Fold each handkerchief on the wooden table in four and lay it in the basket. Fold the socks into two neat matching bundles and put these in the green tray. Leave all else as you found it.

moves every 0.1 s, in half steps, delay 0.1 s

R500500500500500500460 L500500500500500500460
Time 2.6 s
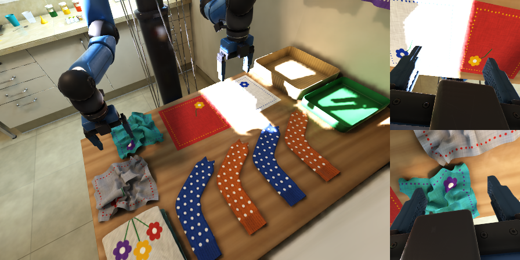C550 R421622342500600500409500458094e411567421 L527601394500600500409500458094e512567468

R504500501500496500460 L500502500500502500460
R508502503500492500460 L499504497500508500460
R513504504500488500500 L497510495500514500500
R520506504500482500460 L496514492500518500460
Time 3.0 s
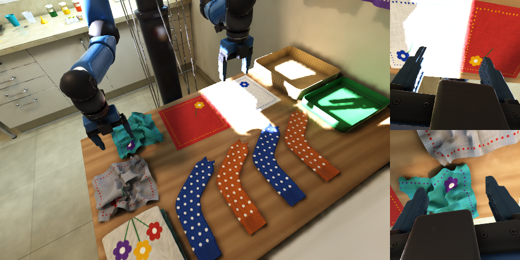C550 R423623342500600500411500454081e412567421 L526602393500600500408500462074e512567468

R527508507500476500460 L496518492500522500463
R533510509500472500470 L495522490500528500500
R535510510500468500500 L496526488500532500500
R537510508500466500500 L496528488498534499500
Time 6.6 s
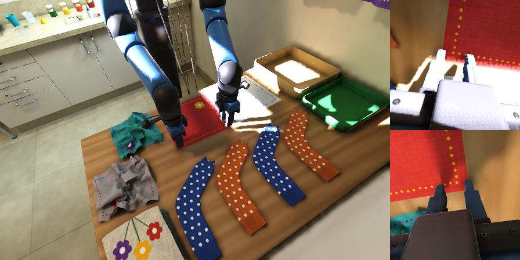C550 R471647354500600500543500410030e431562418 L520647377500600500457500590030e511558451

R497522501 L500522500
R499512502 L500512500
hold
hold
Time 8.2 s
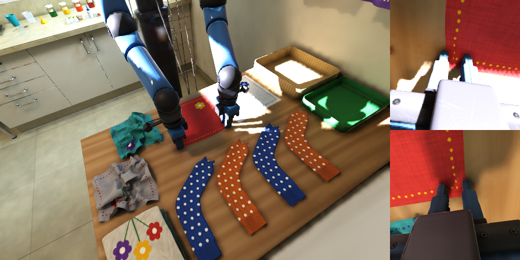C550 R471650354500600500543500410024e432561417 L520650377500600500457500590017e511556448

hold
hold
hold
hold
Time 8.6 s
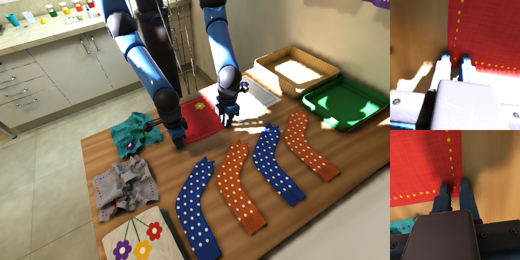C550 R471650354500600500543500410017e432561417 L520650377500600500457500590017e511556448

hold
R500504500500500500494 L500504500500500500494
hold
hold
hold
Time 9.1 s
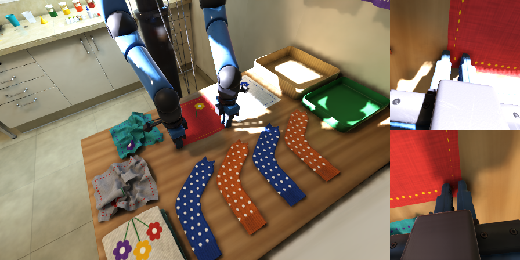C550 R471650354500600500543500410011e432561417 L520650377500600500457500590017e511556448

hold
hold
R500504500500500500497 L502504501500500500497
R500504500500500500497 L502504501500500500497
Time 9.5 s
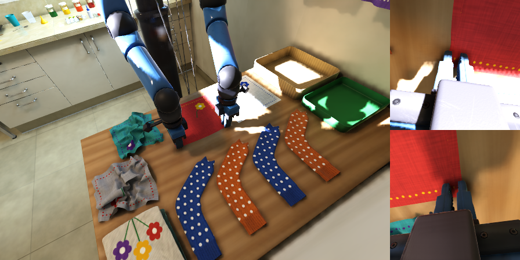C550 R471650354500600500543500410011e432561417 L520650377500600500457500590011e511556448

R500504500500500500504 L500504500500500500497
hold
hold
hold
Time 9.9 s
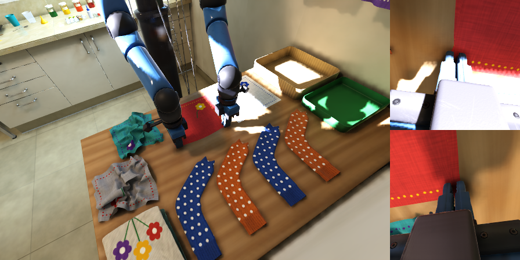C550 R471650354500600500543500410005e432561417 L520650377500600500457500590007e511556448

L500504500500500500510
L500504500500500500508
hold
hold
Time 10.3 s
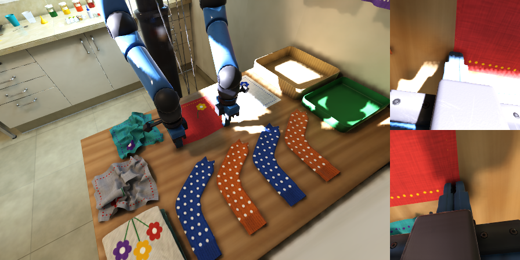C550 R471650354500600500543500410005e432561417 L520650377500600499457500590003e511556448

hold
hold
hold
hold
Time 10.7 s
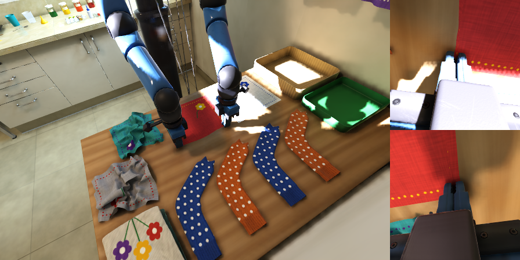C550 R471650354500600500543500410005e432561417 L520650377500600500457500590006e511556448

R500504500500500500495 L502504501500500500495
hold
hold
hold
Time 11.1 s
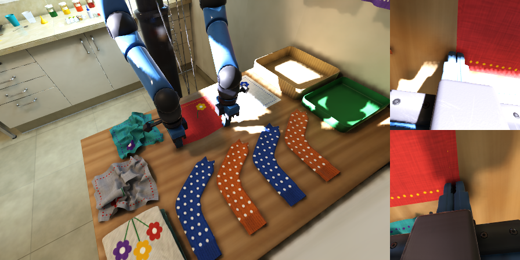C550 R471650354500600500543499410000e432561417 L520650377500600499457500590000e511556448

hold
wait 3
R499494502 L499494502
R498482506496500499500 L498482506497500497500
R495470509492500497500 L494470511493500496500
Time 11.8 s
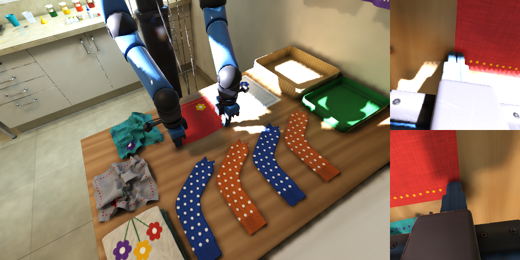C550 R470650354500600500543500410000e431561417 L520650377500600500457500590000e511557449

R492462516492500497500 L492462516492500497500
R491460520491500495500 L493460521491500497500
R491462520491500495500 L493464521491500495500
R491466520491500497500 L491466520491500495500
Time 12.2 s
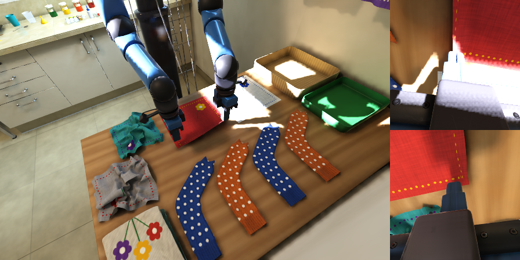C550 R469642357503600494543493410000e426567427 L519642380503600493457507590000e509564461

R491470520489500496500 L489468520489500494500
R490476518491500495500 L489476520491500495500
R490482516493500496500 L492482516492500497500
R495490509 L497490509
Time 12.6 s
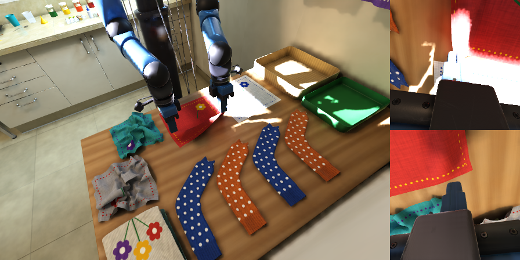C550 R467635361507599486542485411000e420571436 L516636384507599486458515589000e507569472

L499496504
hold
hold
R500500500
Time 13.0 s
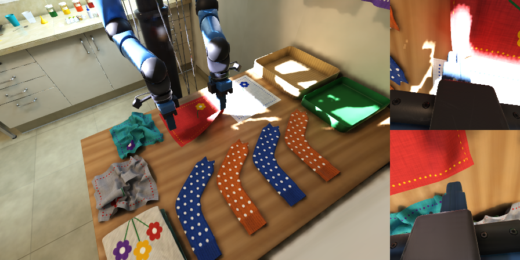C550 R467634362507598484542483411000e419572438 L516634386507599484458517589000e506570474

hold
hold
R503504499501496503500 L502506494502500501500
R509512492505492504500 L507516485508500503500
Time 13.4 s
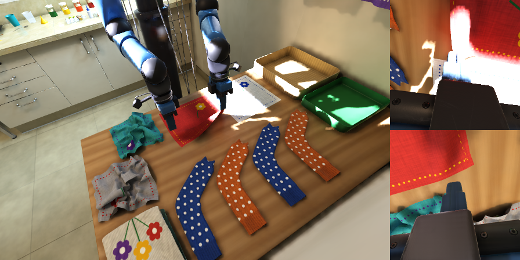C550 R467634362507599485542483411000e419572438 L516634386507599484458517589000e507570474

R516520484509488505500 L511528479511500504500
R520528479513486506500 L515538473513500506500
R519536481513486506500 L515542475515500507500
R519540481511488506500 L511542479513500506500
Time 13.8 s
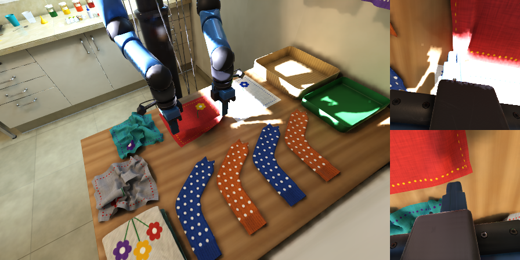C550 R469638359504600491550490414000e424569431 L518640381504600492457509590000e508566464

R516540484511490506500 L508540484507500504500
R513536487507494504500 L506534489506500502500
R506524494503496503500 L502522494504500501500
R503510499502498501500 L501508498
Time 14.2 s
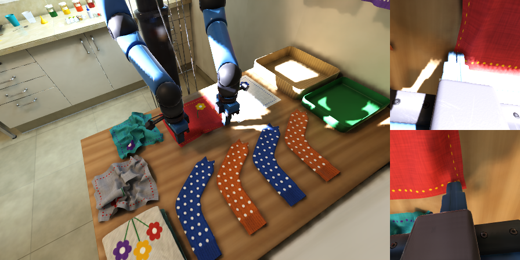C550 R473648356500600499557499417000e432562419 L520649377500600500457500590000e511557450

hold
hold
hold
hold
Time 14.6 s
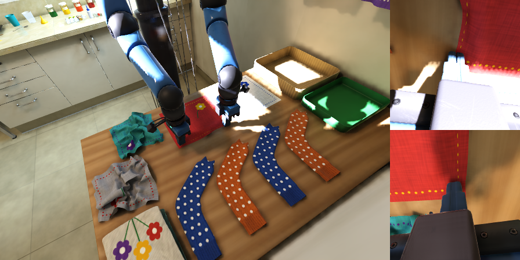C550 R473649355500600500557500418000e433561418 L520650377500600500457500590000e511556448

hold
R499504497500506500500 L500502500
R495506496500512500500
R495506496500514500500
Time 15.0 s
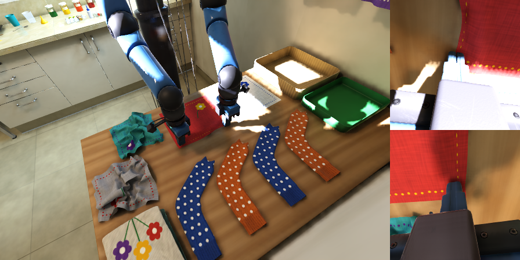C550 R473649355500600500555500416000e433561417 L520650377500600500457500590000e511556448

R497506495500512500510 L500502500500500500508
R499504496500508500508
hold
L501504498
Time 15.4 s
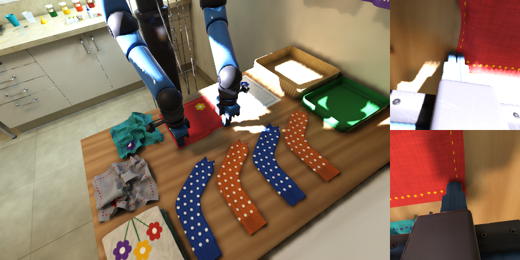C550 R473650354500600500548500412002e433560416 L520650377500600500457500590002e511556448

R498502499500500500505 L501504498500500500508
hold
R501502498
hold
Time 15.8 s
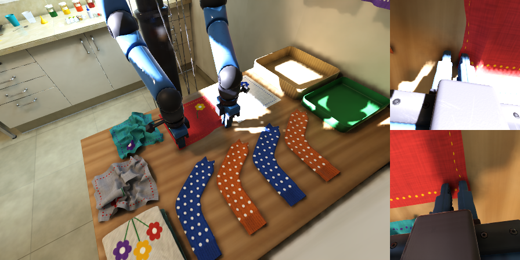C550 R472650354500600500548500412014e433560416 L520650377500600500457500590014e512555448

R500502500500498500507 L500504500500500500507
R500502500
R500502500500500500508 L499504502500500500507
L500504500
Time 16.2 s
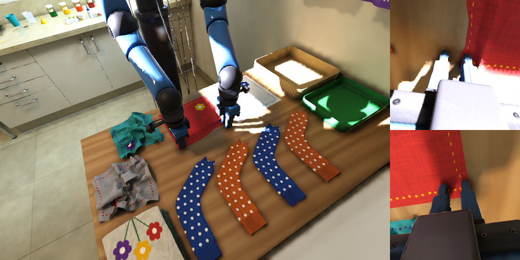C550 R473650354500600500549500413027e433560416 L521650377500600500457500590027e512555447

R500502500500500500504 L500504500500500500504
R501502498
hold
L500504500
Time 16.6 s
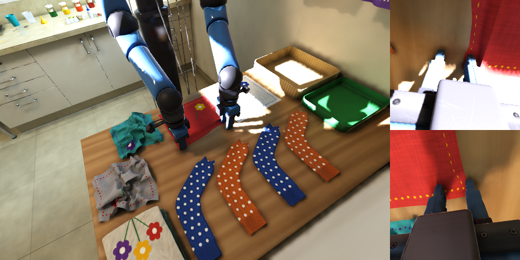C550 R473650354500600500548500413032e433560416 L521650376500600500457500590032e512555447

R501502498
hold
hold
hold
R500482500 L500482500
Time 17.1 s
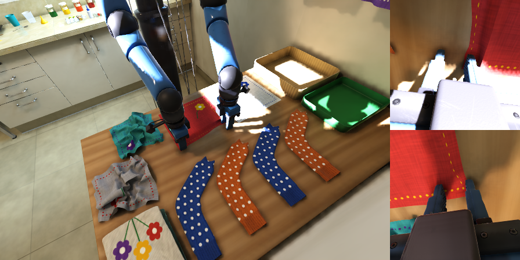C550 R473650354500600500548500413032e433560415 L521650376500600500457500590032e512555447

R499460504 L499460504
R494448511500502500500 L496448511
R489446521500504500500 L490446522500498500500
R482452530500504500500 L485452531
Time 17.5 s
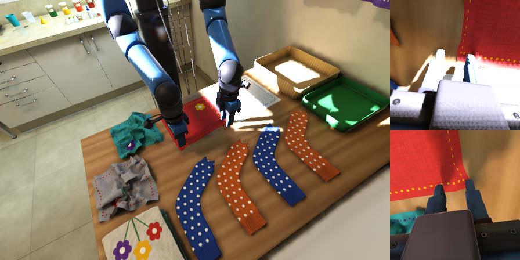C550 R472643354500600500548500412032e431563420 L520643377500600500457500590032e511560453

R480464533500504500500 L482464534
R487480521 L488480523
R496494507 L497494508
hold
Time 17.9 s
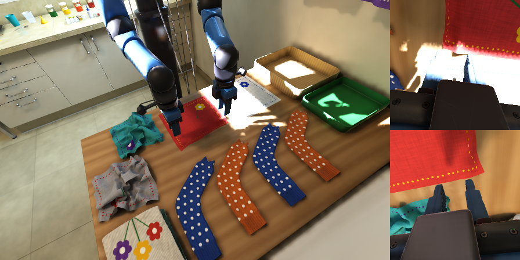C550 R469635361501600499546499411032e426567428 L517635384500600499456501590032e509565462

hold
hold
hold
hold
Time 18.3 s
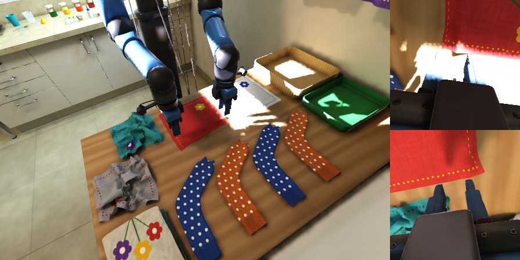C550 R469635360500600500546500411032e426567428 L518636383500600500456500590032e509565462

L499498502
hold
hold
R500502500
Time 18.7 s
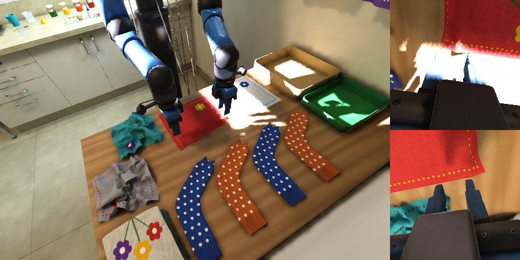C550 R469635361500600500546500411032e426567428 L517635384500600500456500590032e509565462

R500510500e501510498 L500510500e500510500
R500524500e501526498 L499526502e500526500
R500536500e500538500 L499536502e500538500
R500536500e500540500 L500536500e500540500
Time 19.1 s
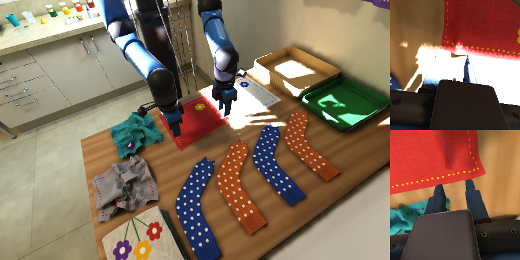C550 R469638360500600500546500411032e426570427 L517638384500600500456500590032e509568462

R500528500e500530500 L501526498e501530498
L500512500
hold
hold
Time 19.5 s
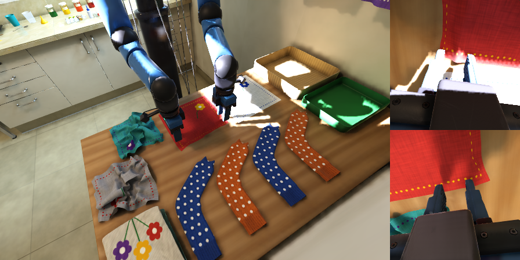C550 R469644360500600500546500411032e426576427 L518644383500600500456500590032e509574462

hold
hold
R521500501500504500486 L485500487500502500482
R541502503500506500500 L469500473500504500500
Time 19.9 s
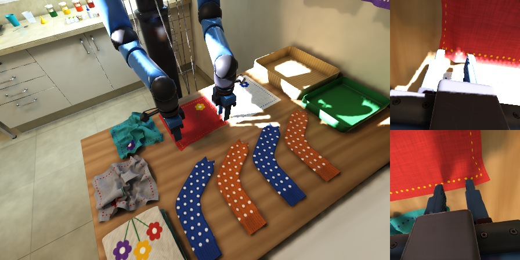C550 R469644360500600500546500411032e426576427 L517644384500600500456500590032e509574462

R549502504500508500500 L463502466500506500500
R550506502500508500500 L466508470500506500500
R542508501500508500500 L472510476500506500500
R528512499500508500500 L482514485500506500500
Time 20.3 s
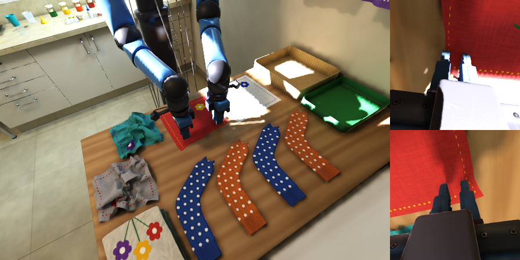C550 R479645361500600500541500409018e431573424 L510645377500600500460500592014e507570455

R517522499 L488522492
R509530499 L495526496
R503520499 L499516497
L500506500
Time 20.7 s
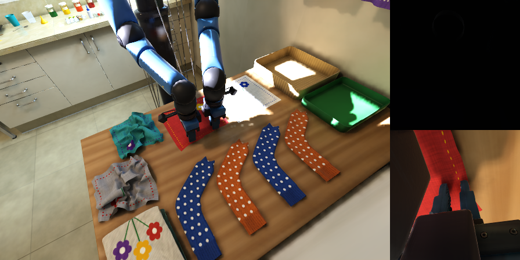C550 R483650361500600500537500407018e435571421 L507650375500600500462500593014e506567451

hold
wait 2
R501502498500500500505 L501502498500500500506
R501502496500500500510 L501502496500500500512
R502502494 L504502493
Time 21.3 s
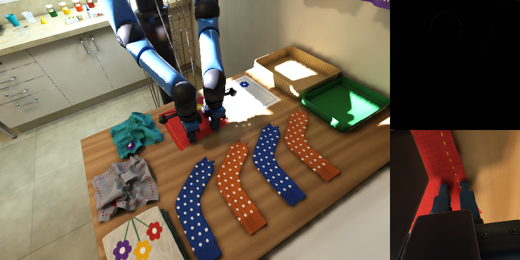C550 R483650360500600500537500407018e436570421 L507650375500600500462500593014e506566450

R503502492500500500515 L505502491500500500518
R503502492 L503502492
R502502494500500500505 L502502494500502500512
R502502494 L502502494
